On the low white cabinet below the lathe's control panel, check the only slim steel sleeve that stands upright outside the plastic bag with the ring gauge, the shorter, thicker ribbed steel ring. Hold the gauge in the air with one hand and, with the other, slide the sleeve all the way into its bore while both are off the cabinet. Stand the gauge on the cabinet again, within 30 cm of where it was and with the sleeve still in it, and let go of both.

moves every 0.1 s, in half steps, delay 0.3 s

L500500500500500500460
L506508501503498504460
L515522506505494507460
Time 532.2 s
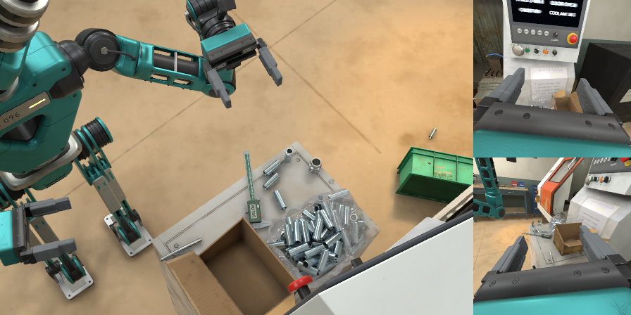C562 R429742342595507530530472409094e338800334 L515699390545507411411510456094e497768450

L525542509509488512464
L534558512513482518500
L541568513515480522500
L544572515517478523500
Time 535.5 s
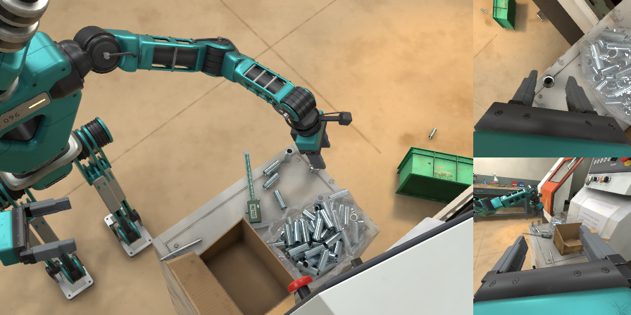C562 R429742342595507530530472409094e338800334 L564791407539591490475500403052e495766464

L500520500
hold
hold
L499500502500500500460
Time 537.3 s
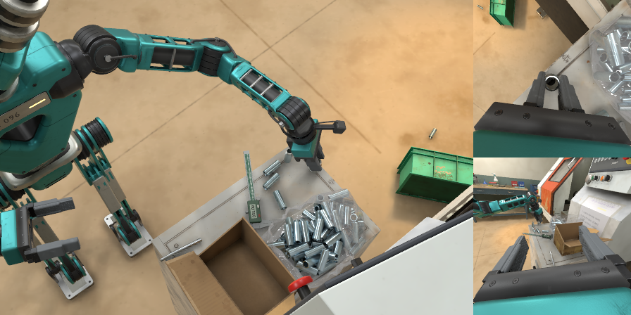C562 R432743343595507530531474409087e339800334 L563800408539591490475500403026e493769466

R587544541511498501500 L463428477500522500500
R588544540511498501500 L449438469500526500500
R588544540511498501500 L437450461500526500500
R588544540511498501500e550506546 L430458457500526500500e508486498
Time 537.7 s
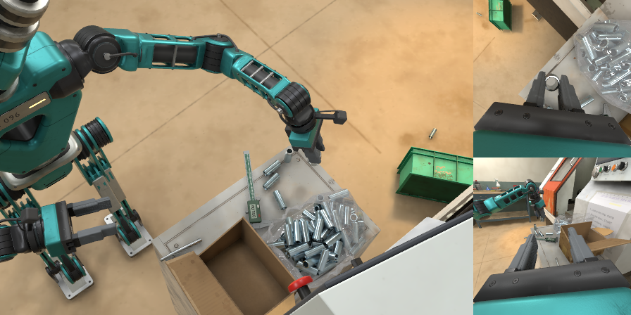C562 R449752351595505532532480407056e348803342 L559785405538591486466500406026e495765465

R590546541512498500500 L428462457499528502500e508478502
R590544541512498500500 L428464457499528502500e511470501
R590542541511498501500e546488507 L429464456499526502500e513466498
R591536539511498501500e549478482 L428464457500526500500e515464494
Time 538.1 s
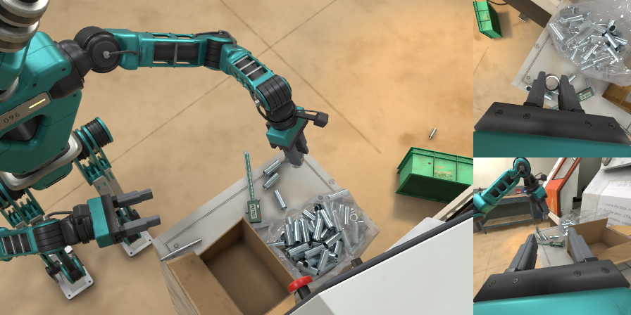C562 R469761360594503534534489407056e359805352 L545774397536591479448501414026e497761465

R593532538511500501500e556472485 L426464457500526500500e513470484
R596524537508500502500 L428468457499522502500e514476476
R596516537506500501500e574460502 L431476459499516502500e513480473
R586508534e568452485 L445496467499508502500e508486482
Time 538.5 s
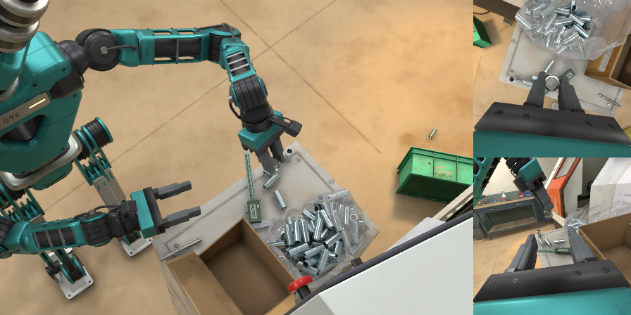C562 R489770369593501536536496407056e370802354 L529766387531591473432501427026e499754465

R572502526e559448476 L463516477e503498490
R553500516e546454475 L480524487
R536500509e531464481 L491524495
R519500503e516480488 L497514498
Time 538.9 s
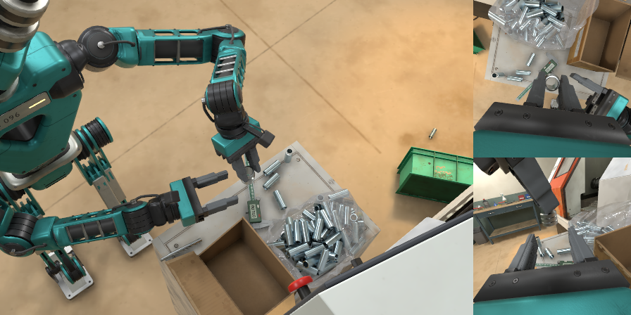C562 R509773378593500536536500407056e385793353 L515763379527591470425500434026e502750460

hold
R499500497
hold
R500500500500500500460
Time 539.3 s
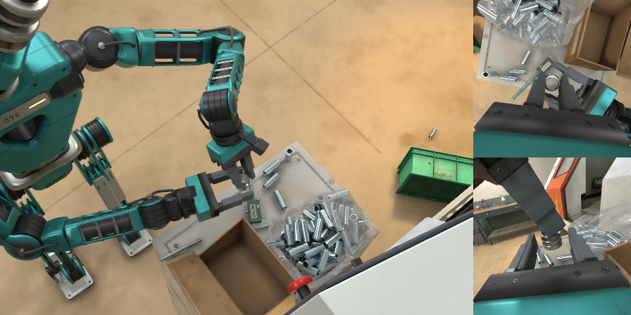C562 R516773380593500536536500407056e393785349 L513767378527591470425500434026e502751460

R500500500500500500460
R500500500500500500460
R500500500500500500460
R500500500500500500460
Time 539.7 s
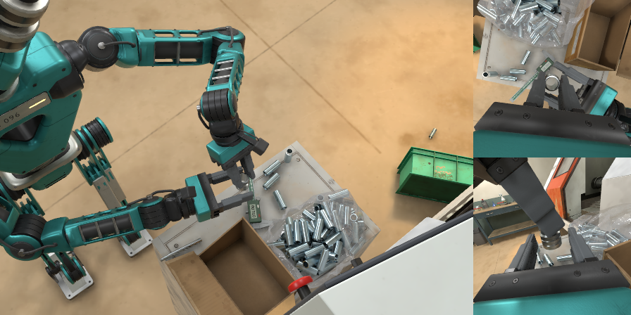C562 R516773380593500536536500407050e392785349 L514767378527591470425500434026e502751460

hold
hold
hold
L499500502500502500516
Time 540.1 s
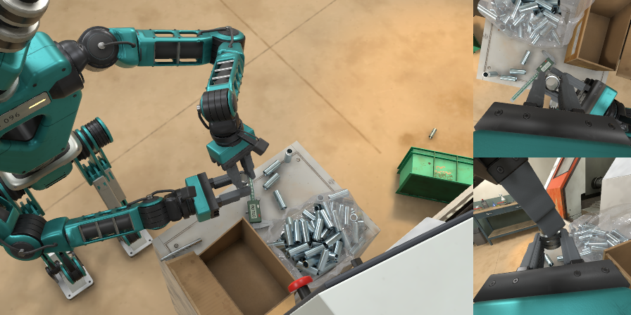C562 R516773380593500536536500407031e392785349 L514767378527591469425500434026e502751460

hold
L499500502500500500500
hold
hold
hold
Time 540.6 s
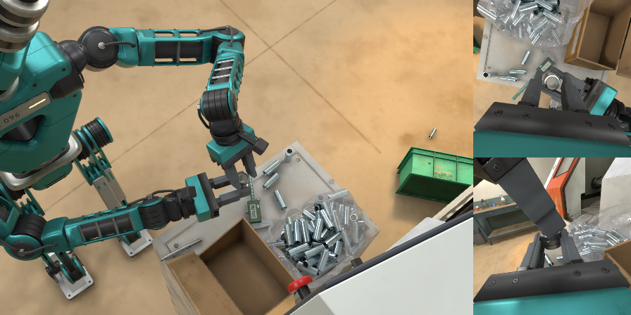C562 R516773380593500536536500407031e392785349 L513767378527591469425500434040e502751460

L502482501
L507464508
L526464531500492500500
L544478557500482500500
L554504571500474500500
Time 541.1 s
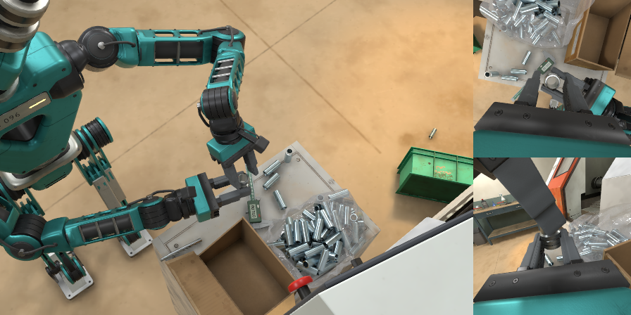C562 R516773380593500536536500407031e392785349 L514764378527591469425500434042e502751460

R500500500497500498500 L558526576500466500500
R500500500483500493500 L558536576500464500500
R500500500467500489500 L559540574500464500500
R500498500451500482500 L562548566500464500500
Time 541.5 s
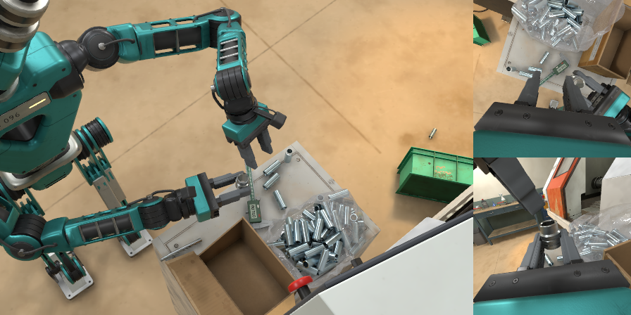C562 R516773380593500536536500407031e392785349 L524762391531591474436500423042e500745469

R500498500436500476500 L560556556500466500500
R501500498426500473500 L556566540500468500500
R500500500421500470500 L548568524501472498500
R500500500416500470500 L535558510501484498500
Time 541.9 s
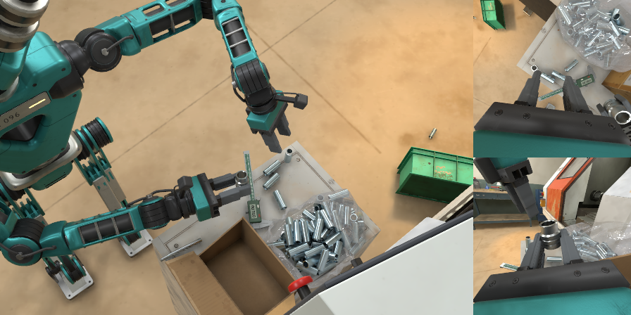C562 R516773380593500536534468412031e393783345 L537772407537591483460499408042e493734484

R500500500418500470500 L522542501
R499498502424498472500 L512522500
R498500499432498474500
R498500499445500479500
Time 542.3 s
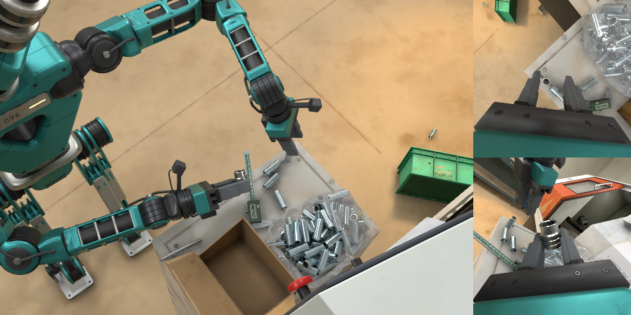C562 R516773380593501536520416449031e394778339 L547786412539591490475500403042e493735484

R500500500460500485500
R502498501479500493500
hold
hold
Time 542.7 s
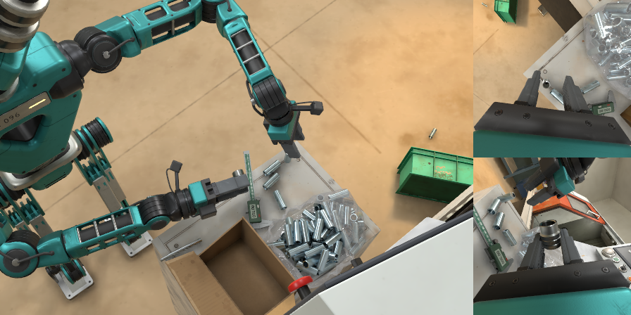C562 R516773380593500536501400497031e395775336 L548787412540591490475500403042e493736483

hold
L498514503
L495530509502498501500
L495538509
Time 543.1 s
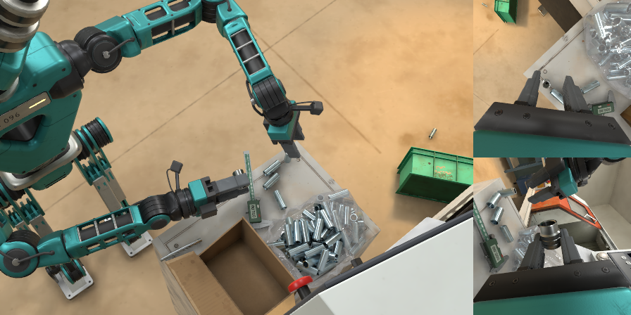C562 R516773380593501536501400500031e395775336 L547787412540591490475500403042e493736483

L498540508499498502500
L498534503
L499524502
L500512500
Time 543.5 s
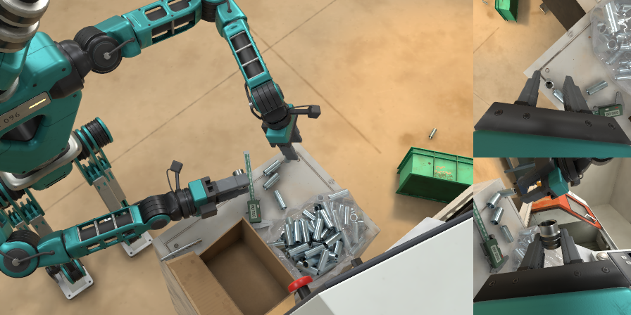C562 R516773380593501536501400500031e395775336 L547794413539591491476501403042e493736484

L500504500
hold
L500500500500500500460
L500500500500500500460
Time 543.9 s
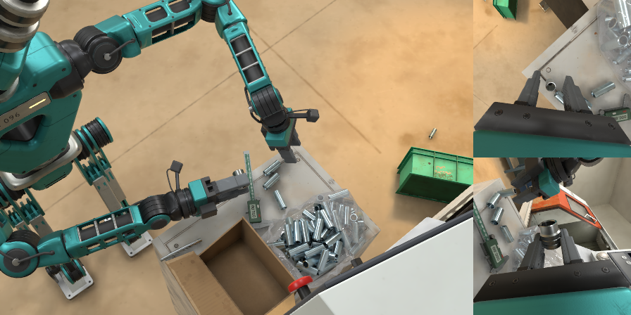C562 R516773380593501536501400500031e395775336 L547798413539592491477500403042e493736484

L500500500500500500460
L498500499500500500464
hold
L500500500
hold
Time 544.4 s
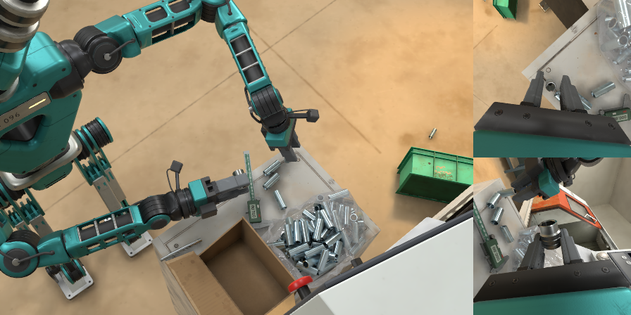C562 R516773380593501536501400500031e395775336 L547798413539592491477500403027e493737484

hold
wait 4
Re502500501 Le499510502
hold
Le497514501
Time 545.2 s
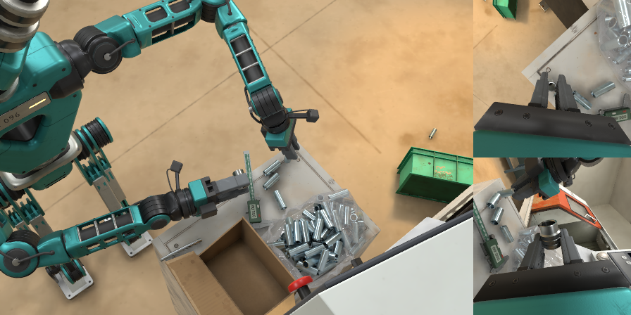C562 R516773380593501536501400500031e395775336 L547798413539592490477500403018e493737484

Le497522501
Le497526501
Le496534500
L500496500e492548498
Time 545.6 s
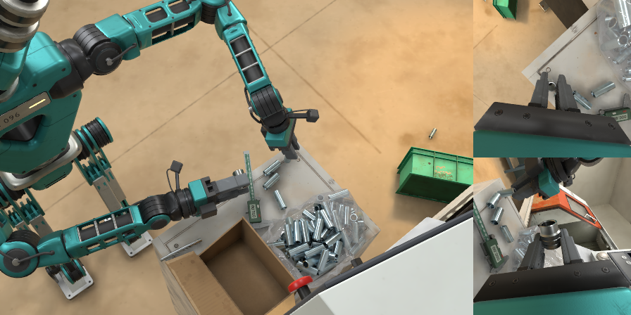C562 R516773380593501536501400500031e395775336 L547798413539592490477500403018e493739484

L500482500e497524498
L500466500e502494501
L499452497495504493500e494494510
L498450495489508487500
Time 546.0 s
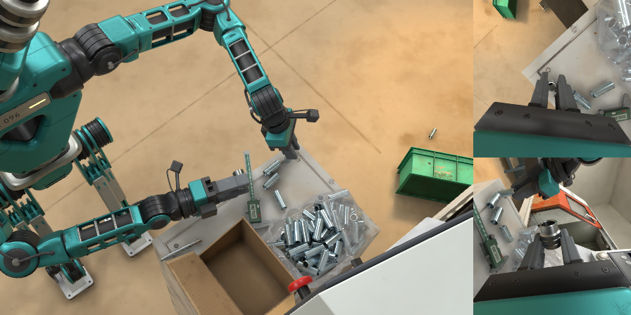C562 R516773380593501536501400500031e395774336 L547798413539592490476500403018e492746484

L497458496485512482500
L497460496482514479500
L492462498479514477500
L488464498477514476500
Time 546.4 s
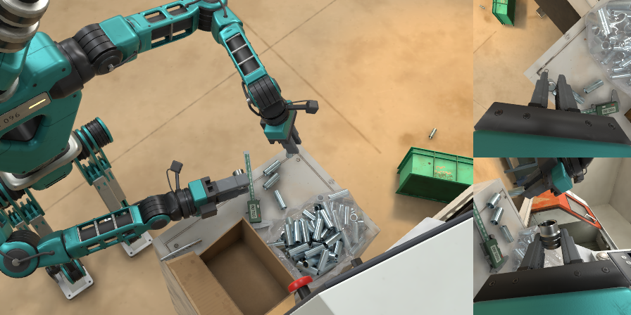C562 R516773380593501536501400500031e395775336 L546789413543589485473497404018e490748486

L482468499479514477500
L477472501480516475500
L472478501478516474500
L470484501477514476500
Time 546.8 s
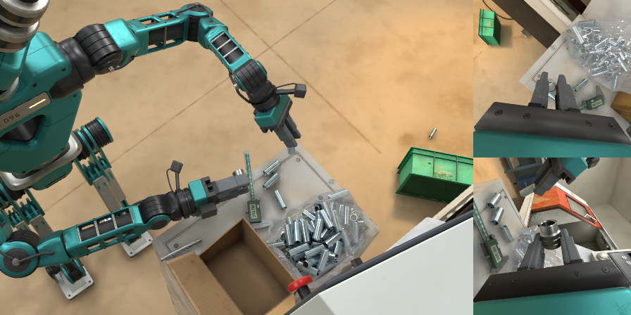C562 R516773380593501536501400500031e395775336 L545780412555577467462488408018e480765490

L470488501479514477500
L467490502479516477500
L467492502479516477500
L465492501479516477500e418522512
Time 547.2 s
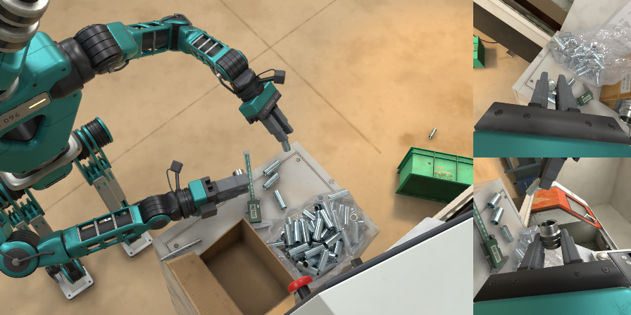C562 R516773380593501536501400500031e395775336 L539775413563558449449482416018e465778492

L463492500477516476500e422510514
L463494500477516476500
L463494500479516477500e432502511
L462492499480516475500e441498508
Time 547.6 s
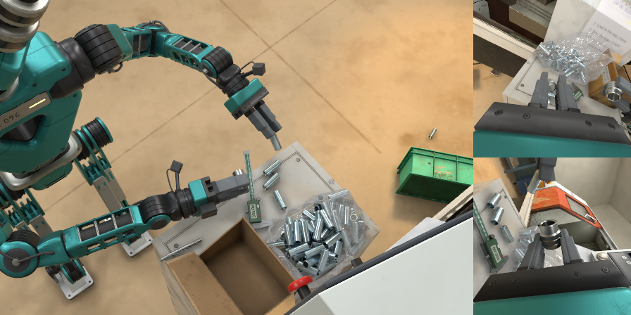C562 R516773380593501536501400500031e395775336 L531773413565537433436480426018e447786494

L463494497478514474500
L465496497479514477500
L464496494479514477500
L461494488478516474500
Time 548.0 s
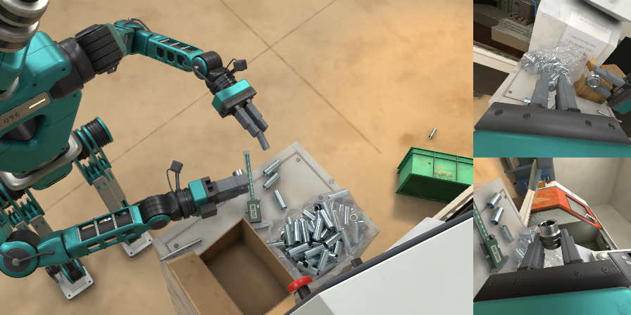C562 R516773380593501536501400500031e395775336 L523772413561513422424482438018e432786497

L460494485478516474500
L463494484480516475500
L464496482480516475500
L465496481480516475500
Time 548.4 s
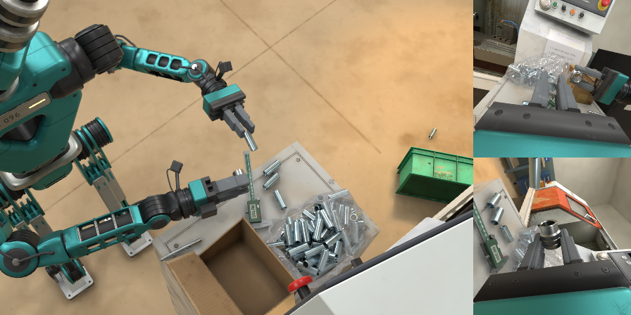C562 R516773380593501536501400500031e395775336 L515771412552488416415487449018e420795485

L473498471483512481500
L481500460490508490500
L492502461
L501502469501500498500
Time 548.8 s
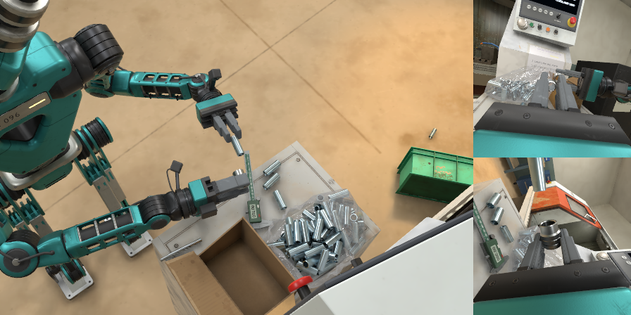C562 R516773380593501536501400500031e395775336 L507770408538466414408497461018e415803469

L504500480
hold
hold
hold
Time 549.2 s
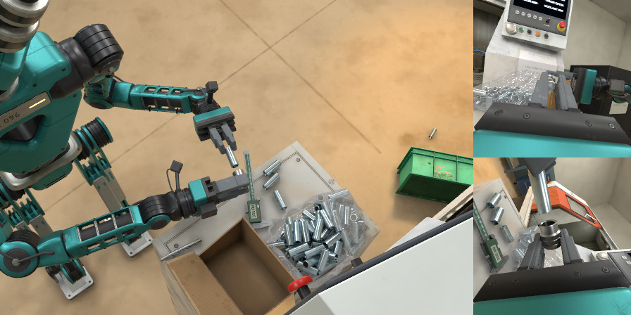C562 R516773380593501536501400500031e395775336 L505770400533460415407500464018e416805462

L502500497
L504500493500502500500
L505500491
L505500491
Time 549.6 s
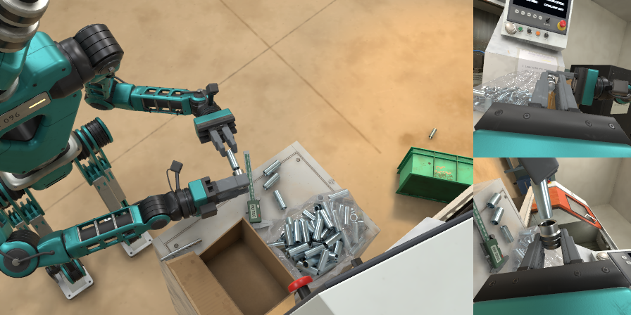C562 R516773380593501536501400500031e395775336 L505770399533460414407500464018e416806462

L504500489
L504500489
L503500490
L503500490
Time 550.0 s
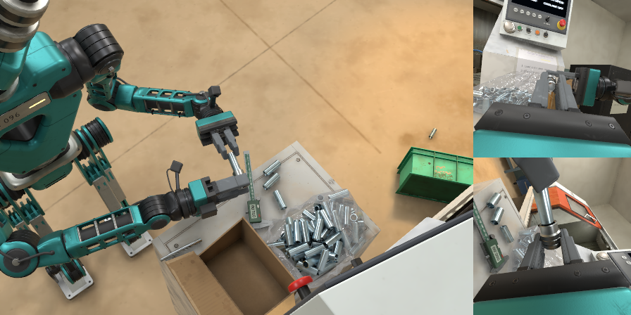C562 R516773380593501536501400500031e395775336 L506770397532460414406500465018e418806462

L504500489
L506500490
L505500491
L503500490
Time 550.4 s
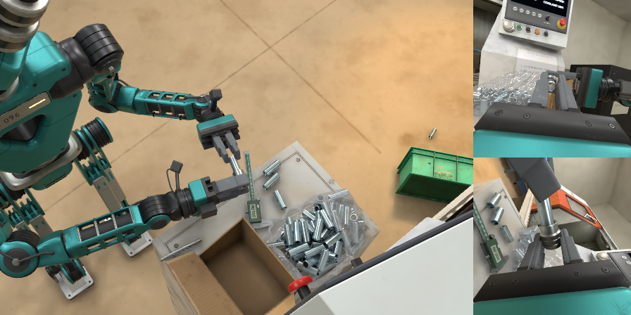C562 R516773380593501536501400500031e395775336 L507770394533460414407500464018e419807461

L503500490
L504500489
L504500489
L503500490
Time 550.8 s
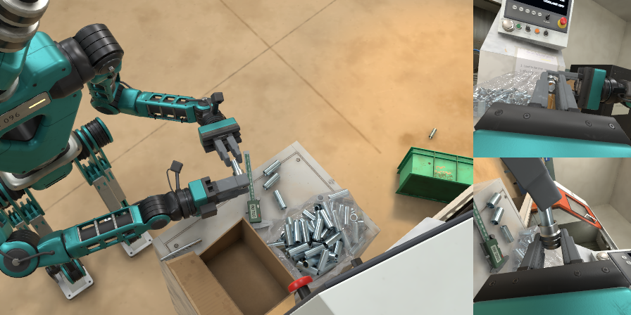C562 R516773380593501536501400500031e395775336 L508770392533460414407500465018e421807460

L503500490
L503500490
L503500490
L504500493
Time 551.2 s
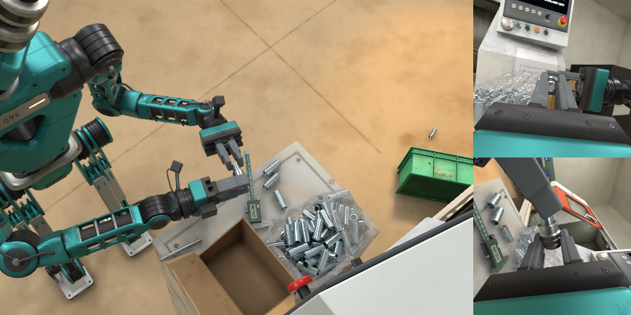C562 R516773380593501536501400500031e395775336 L509770390533460414407500464018e422807458

hold
L500500500
hold
R498500499498500499525
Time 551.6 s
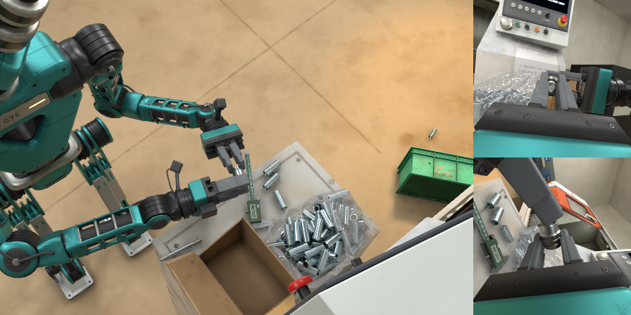C562 R516773380593501536501400500031e395775336 L510770388532460414406500465018e423808457

hold
R500500500
hold
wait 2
R498500499500500500510
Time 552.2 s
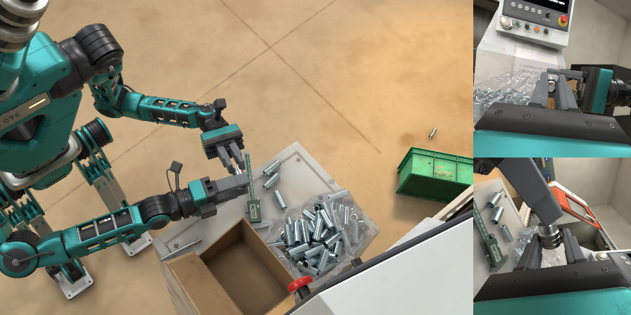C562 R516773380593501536500400501043e395775336 L510771388533460414407500464018e423808458

R489500496 L511498504
R475500491 L525500509
R458500486 L538504521
R441500479 L550508534500500500500
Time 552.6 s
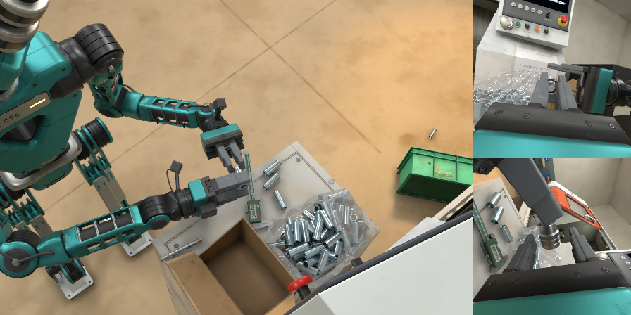C562 R516773380593501536500400501065e395775336 L510770388533461414407500464018e423808458

R428500474 L555518549502498501500
R422498471 L555530562503498502500
R424498472 L551536572503498502500
R432500474 L552538575503498502500
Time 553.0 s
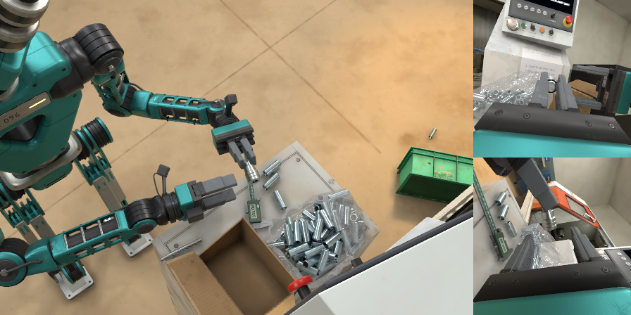C562 R506773376593501536501400501066e386781332 L518772393532461414406500465018e430808459

R449500481 L551540572503498502500
R466500488 L551542569504498500500
R482498495 L544550561503496502500
L534558546503498502500
